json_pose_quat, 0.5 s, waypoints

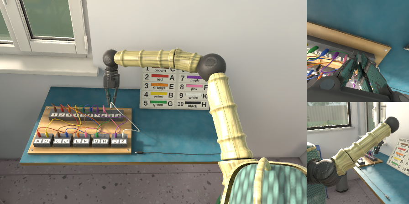R 822 -362 98, -20 26 -95, -77 -63 -1, 11. Base. Camera 203 246 931, 37 -62 -69, -81 -58 10
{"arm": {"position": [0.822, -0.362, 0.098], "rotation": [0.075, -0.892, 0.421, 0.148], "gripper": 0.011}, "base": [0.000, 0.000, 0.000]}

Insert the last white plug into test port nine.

{"arm": {"position": [0.816, -0.356, 0.095], "rotation": [0.076, -0.892, 0.421, 0.147], "gripper": 0.000}, "base": [0.000, 0.000, 0.001]}
